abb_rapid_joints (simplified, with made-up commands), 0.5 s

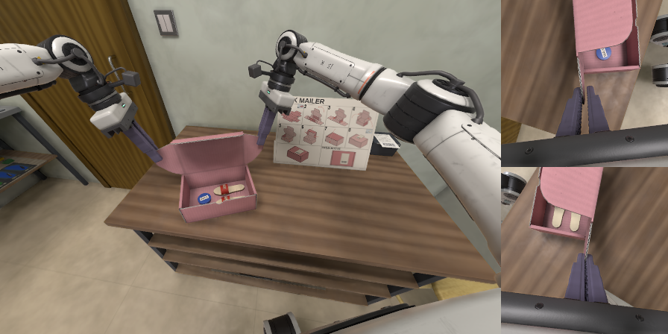R joints 95 26 -82 55 -77 95 -61, 596 -161 853, -3 27 -96, 100 4 -2, 2. L joints 108 27 -110 60 -56 81 -57, 591 160 854, 0 -28 -96, -100 -7 2, 10. Torso joints 192. Base. Head -14 43. Camera 151 -20 1167, 71 -17 -68, -24 -97 0
T_ROB_R: MoveAbsJ [95.2,25.6,-82.0,54.5,-77.3,94.7,-61.3], v10, fine, tool0;
T_ROB_R: g_MoveTo 1.7;
T_ROB_L: MoveAbsJ [108.5,27.0,-109.5,60.1,-56.4,81.3,-57.1], v10, fine, tool0;
T_ROB_L: g_MoveTo 10.0;
Set_torso [192.1];
Set_base [0.0,0.0,0.0];
Set_head [-13.6,42.9];

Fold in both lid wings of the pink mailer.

T_ROB_R: MoveAbsJ [95.2,25.6,-82.0,54.4,-77.3,94.7,-61.4], v10, fine, tool0;
T_ROB_R: g_MoveTo 2.7;
T_ROB_L: g_MoveTo 1.2;
Set_head [-13.5,42.9];
